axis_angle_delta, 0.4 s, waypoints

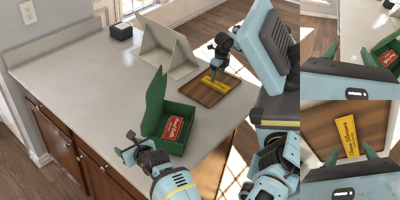R 422 -338 74, 0 0 -100, -28 -96 0, 72. L 551 348 164, 77 -40 -50, -46 -89 0, 70. Base. Camera 159 885 969, 36 -66 -66, -88 -48 0

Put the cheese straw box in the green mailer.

right position: 0.0 0.0 -5.0; rotation: -0.20 -0.23 0.95 0.1; gripper: 6.9
left position: 0.0 0.0 0.0
base: 0.0 0.0 0.0
